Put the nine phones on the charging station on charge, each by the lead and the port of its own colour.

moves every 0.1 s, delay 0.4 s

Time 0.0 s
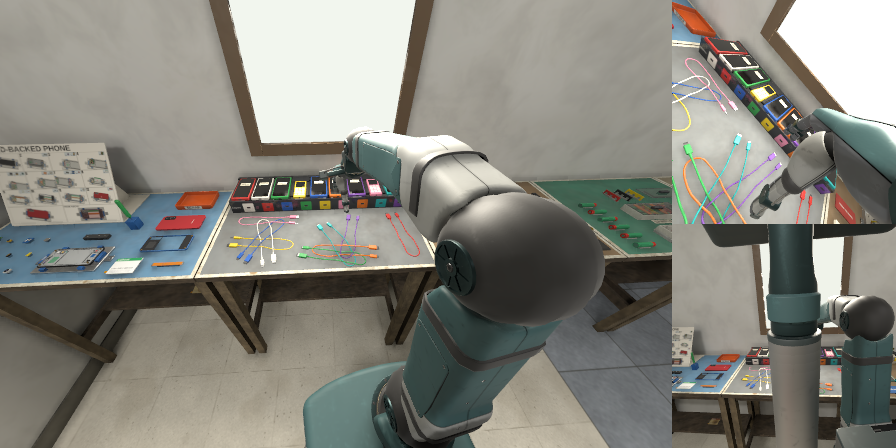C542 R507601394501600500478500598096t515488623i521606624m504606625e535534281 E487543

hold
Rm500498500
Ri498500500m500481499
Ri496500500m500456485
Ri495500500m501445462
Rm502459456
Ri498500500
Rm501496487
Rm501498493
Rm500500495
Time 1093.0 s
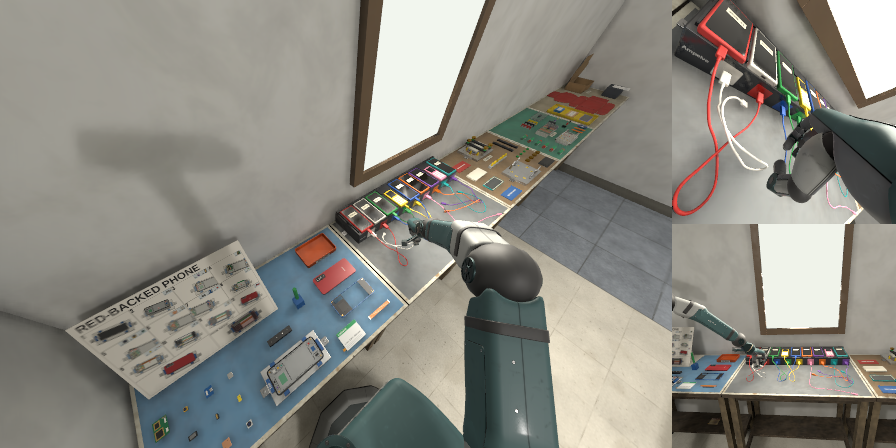C550 R583688391521598503491498600010t517529606i518564607m506543574e566580294 E552550

R499508495500498498500t500502499i500498499
R499516490500496497500t501510496i502491496m500500498
R498520486501495496500t501504499i501496499m500500499
R498520487501496496500t501511496i502490496m500500498
R498519491500497497500t500496503i499504503m500500502
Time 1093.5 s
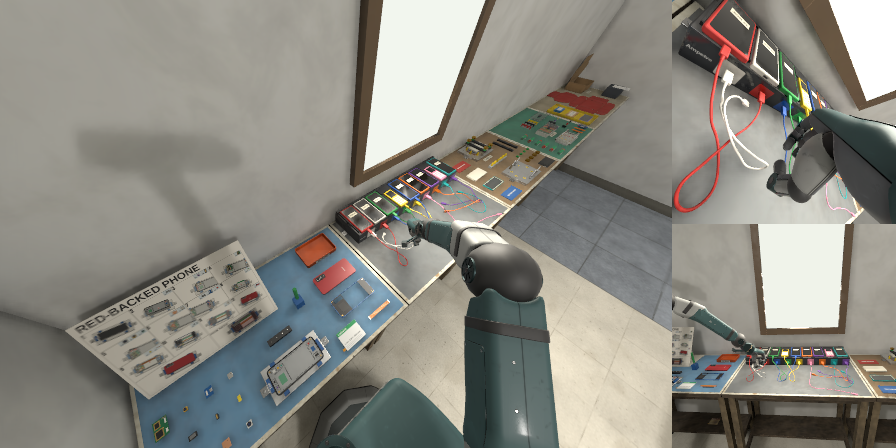C550 R582690389523597504489498599008t517530606i518563607m506543574e566580294 E552550

R499519495m500500502
R500518498500499499500
R500517500
R499512504
R498509507
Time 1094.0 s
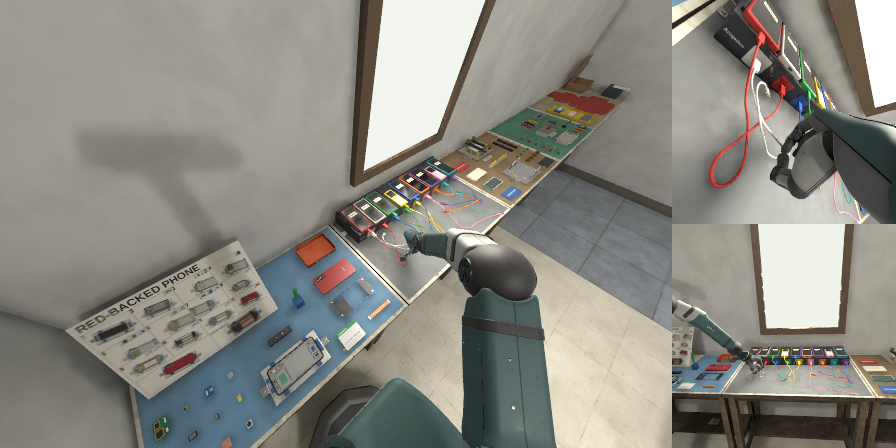C550 R582699385527596506484498599002t518534606i519560607m506543574e566583295 E552550

R498505508
R499504508500500500500
R499504506
R499506503
hold
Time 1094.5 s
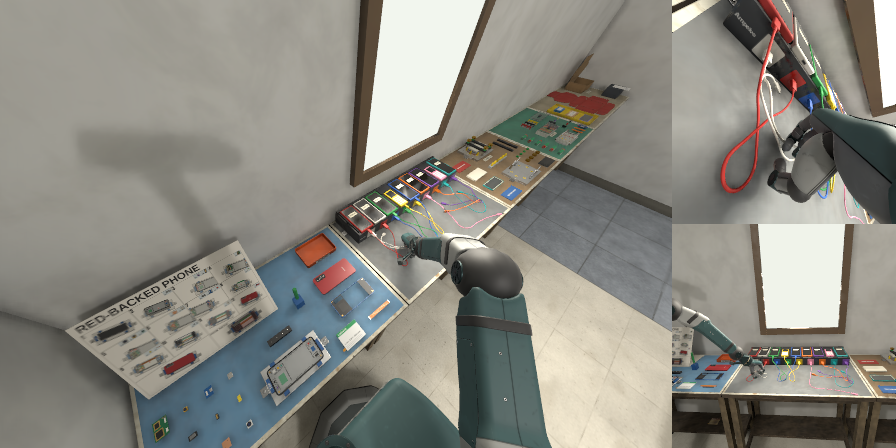C550 R581705387527596506483498599006t518532607i518562608m506543574e566589297 E552550

R500501501
hold
R500500500
hold
R497500499500499500500
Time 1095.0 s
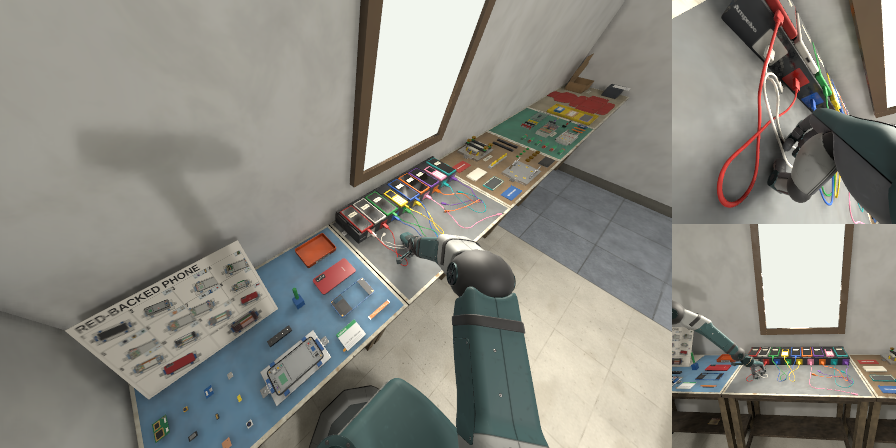C550 R581707389527596506483498599007t518532607i518562608m506543574e565592298 E552550

R494500499
R492500499501499500500
R493500499501499500500
R496500500500499500500
R498500500
hold
Rt500505500i501495500
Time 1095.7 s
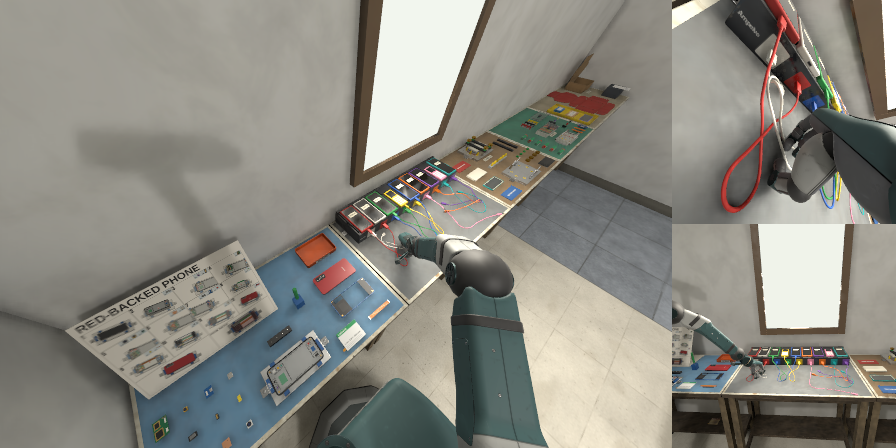C550 R579707389527596507482498598007t518532607i518562608m506543574e564591298 E552550

hold
Ri500495500
Ri500495500
Ri500495500
Rt500501500i501495500
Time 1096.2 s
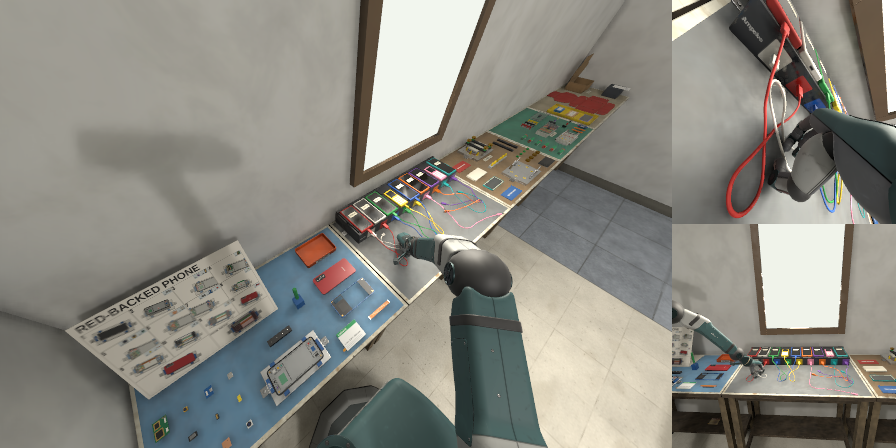C550 R578707389527596507481498598000t518536607i519559608m506543574e564591298 E552550

Rt500497499i501495499
Ri501495499
Ri501495499
Ri500498499
Rt500504499i500497498m500500499
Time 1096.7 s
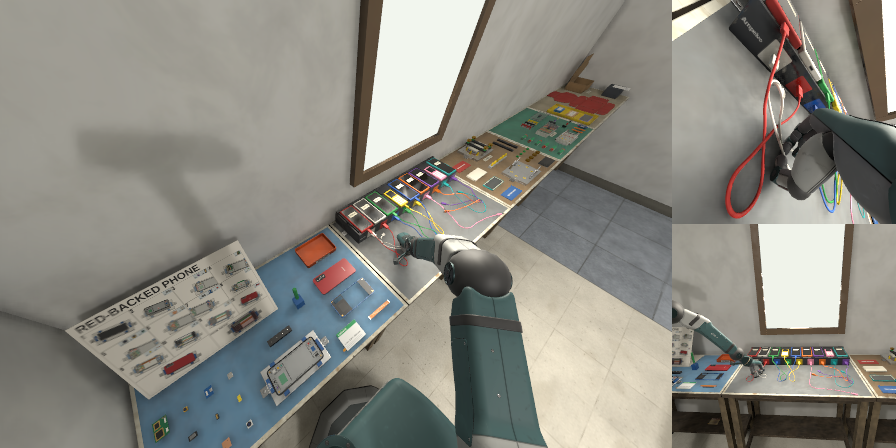C550 R578707389527596507481498598000t518535606i519553608m506543574e564591298 E552550

Rt500509497i501494496m500500497
Rt501511495i502492494
Rt501510495i502491494m500500497
Rm500500497
Rm500500497
Rt500509496m500500497
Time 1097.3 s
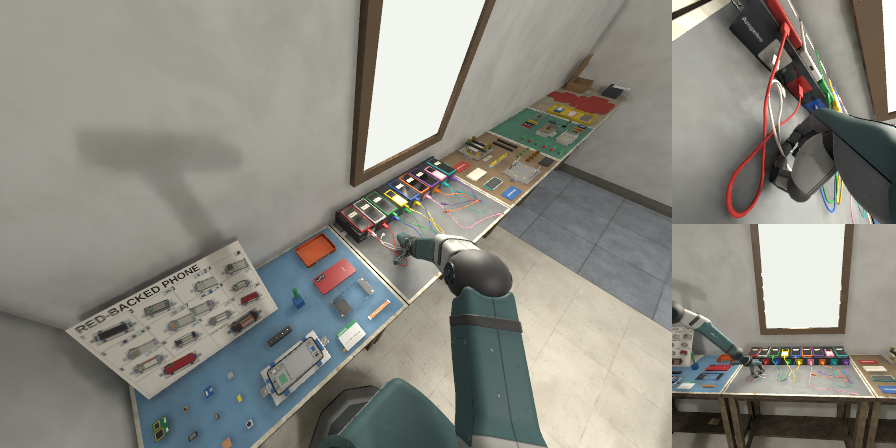C550 R578707389527596507481498598000t518537605i520550607m506543572e564591298 E552550

R501499500i502492495m500500497
R501494500m500500497
R502487501m500500497
R502483501m500500497
R502482501500501501500
R503479504499503502500m500501498
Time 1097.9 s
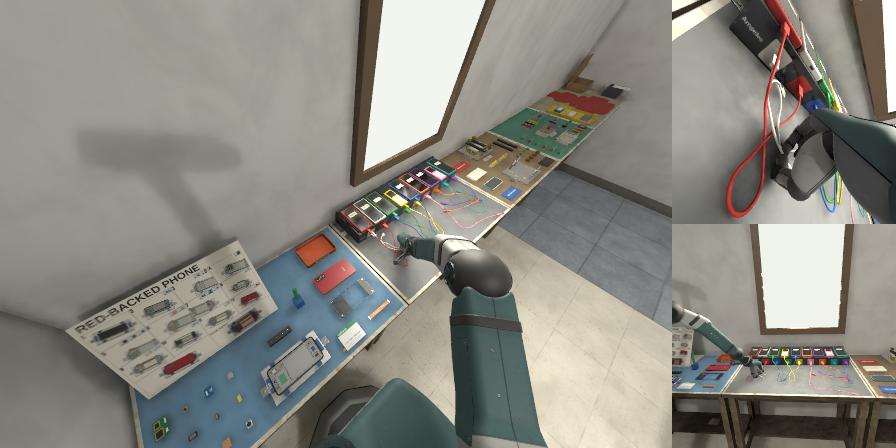C550 R578707389527596507481498598000t518538605i520549606m506544567e564591298 E552550

R505475506499505504500
R506472507499506504500m500501499
R506472506499506504500
R505472506499506505500
R506472506499507505500i502491495
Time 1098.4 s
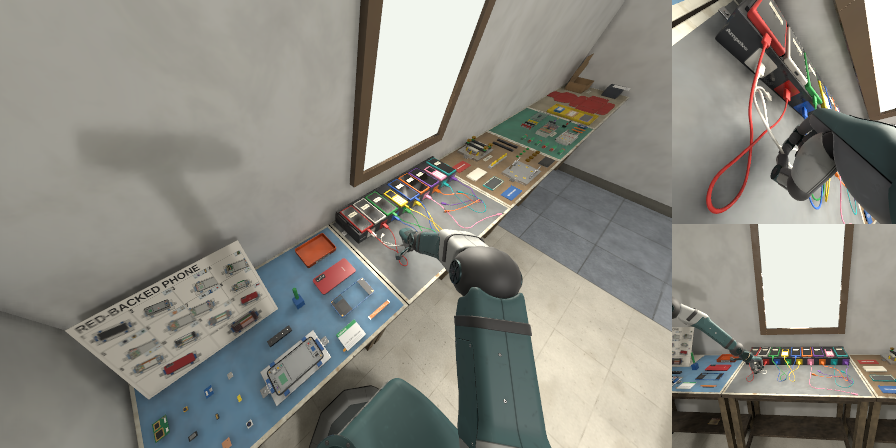C550 R580696390524597505485498599000t518539605i520549606m506544563e564585296 E552550

R507472506499507505500
R507472505500508505500
R508472504500509506500t501510496i502491494
R508473503500509506500
R508472504500509506500
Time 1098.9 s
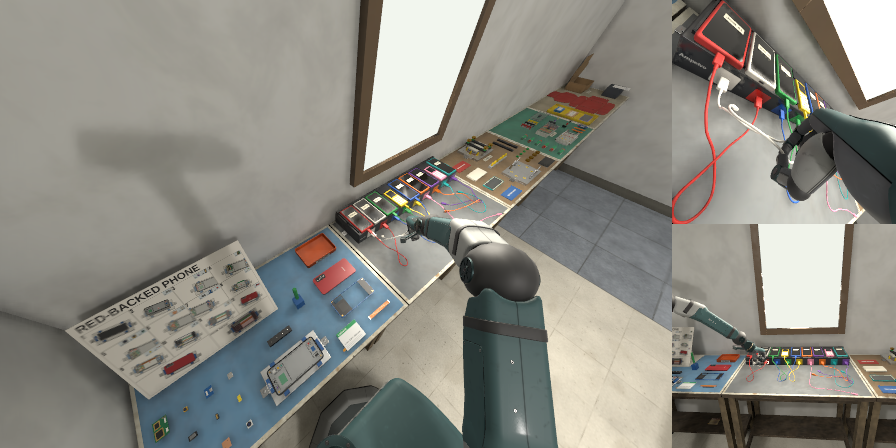C550 R582683393517598502496499600000t518538605i520548607m506545563e565579293 E552550

R508472504500509506500
R508472504500509506500
R508474503500509506500
R505484501500506504500
hold
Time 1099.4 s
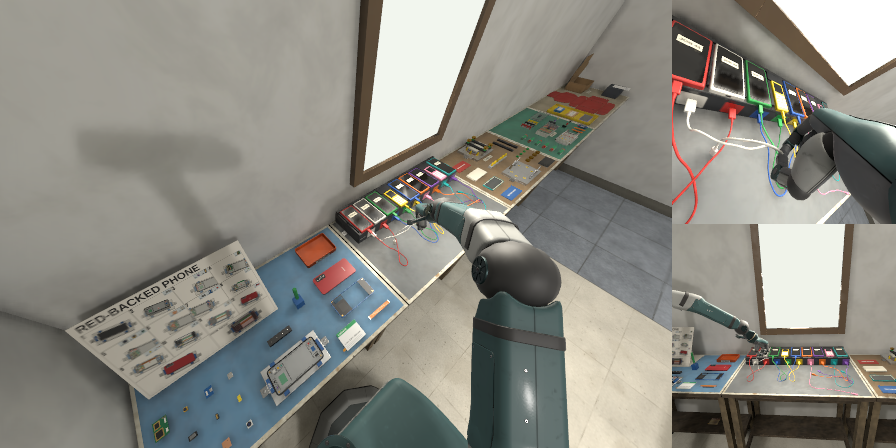C550 R585669395507600500512499599000t518539606i520548607m506545563e567573290 E552550

hold
hold
hold
hold
hold
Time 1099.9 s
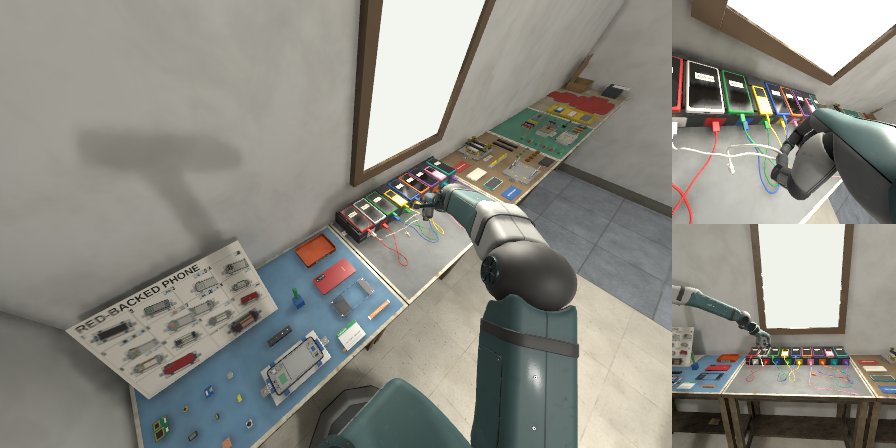C550 R588660396500600500522500598000t518539606i520548607m506545563e567572289 E552550

hold
hold
hold
hold
hold
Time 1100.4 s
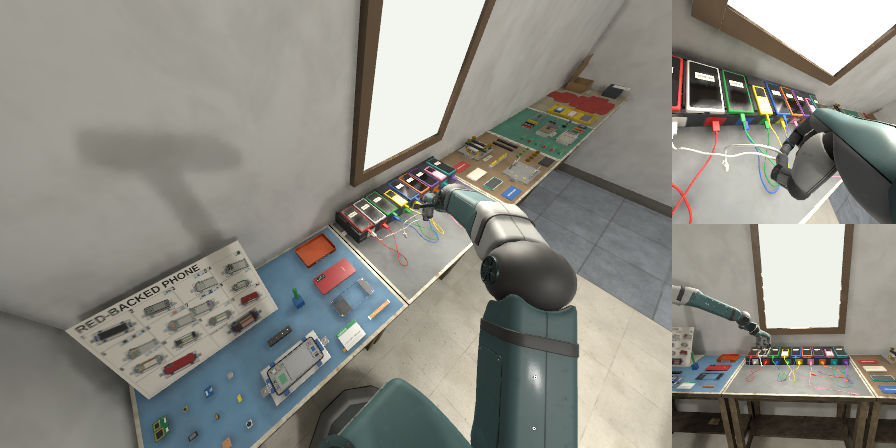C550 R588660396500600500522500598000t518539606i520548607m506545563e567572289 E552550

hold
R505506498501503501500
R509512496501505502500
R511516495501506503500
R511515495501507503500
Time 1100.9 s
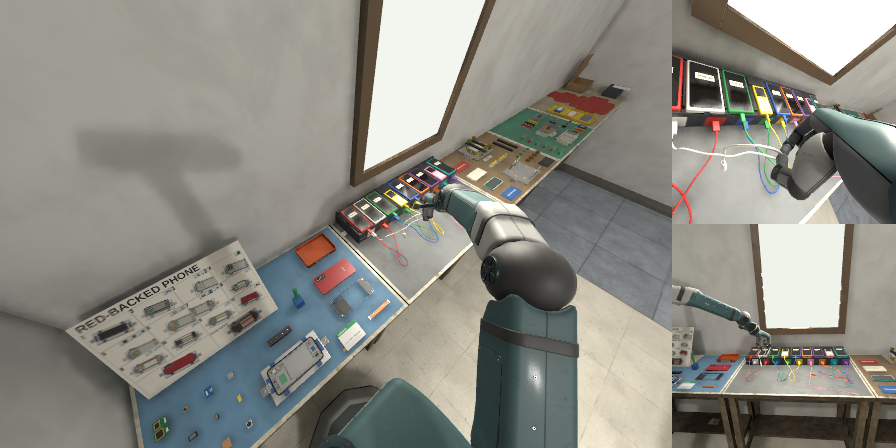C550 R588660396500600500522500598000t518539606i520548607m506545563e567572289 E552550

R512516493501507504500
R512516492502508504500
R512516491502508504500
R512516490502508504500
R512516490502508504500
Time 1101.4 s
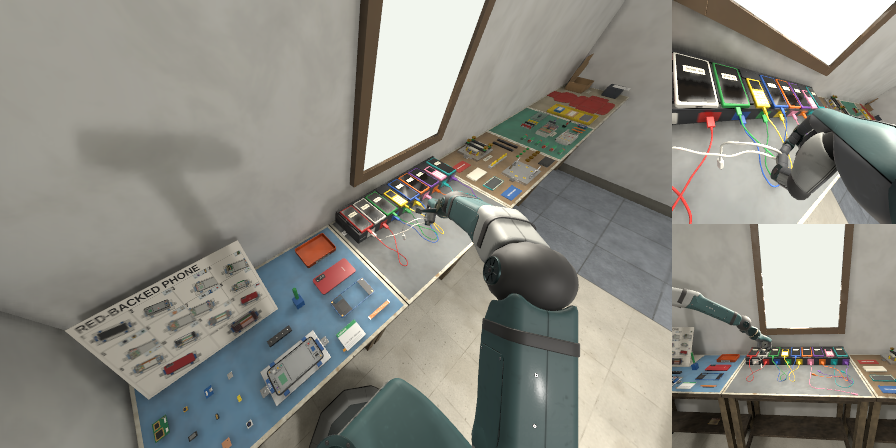C550 R593668394495600502532500595000t518539606i520548607m506545563e570573289 E552550

R513516490502508504500
R512517490502508504500
R511516491502508504500
R509516492502507503500
R508515493502506503500
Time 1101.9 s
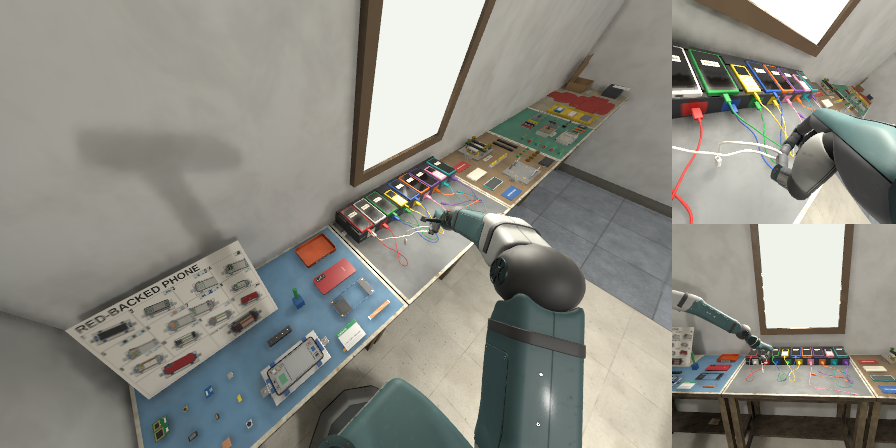C550 R598675390489599506544499590000t518539606i520548607m506545563e573575289 E552550

R507515492501505502500
R507514493502505502500
R507514493502505502500
R507515493502505502500
R507515493501505502500
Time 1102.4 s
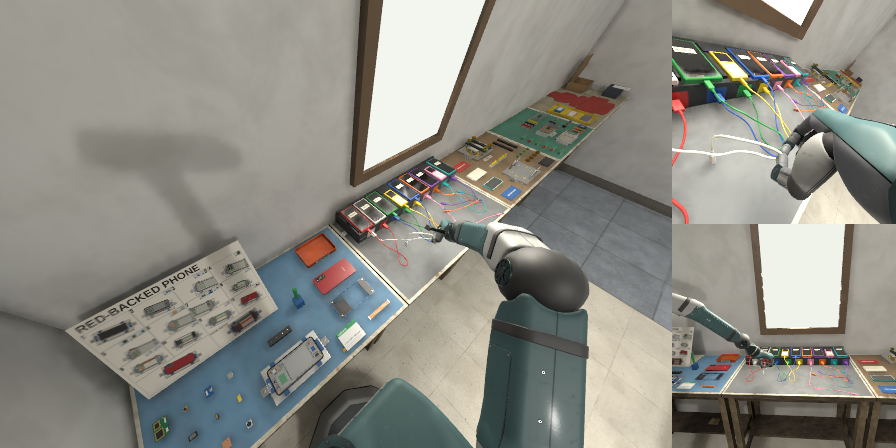C550 R602684386484598512555499583000t518539606i520548607m506545563e576577289 E552550

R507514493501504502500
R504508495501503501500
hold
hold
R501500500
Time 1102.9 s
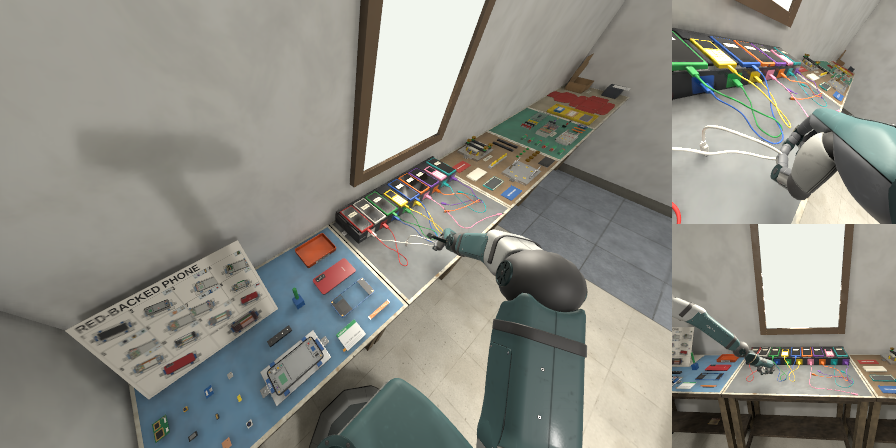C550 R605691382481597516562499578000t518539606i520548607m506545563e579580290 E552550

hold
R502502500t501509496
R503503501499499499500t501508496i502492495
R504504501499498498500t500508496
R504504502499498498500
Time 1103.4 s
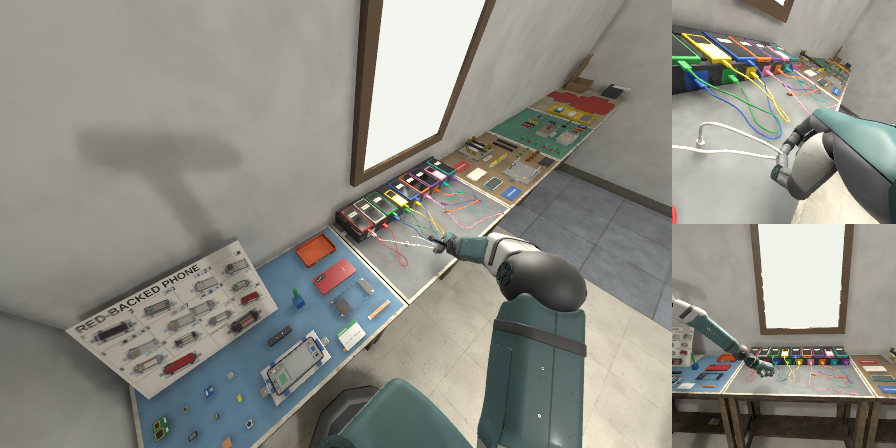C550 R606693381481597517564499577000t518539606i520548607m506545563e579580290 E552550

R504504502499498499500t500507496
R504504501499498499500i501493495
R504504501499498499500
R505504501499498498500
R505504501499498498500
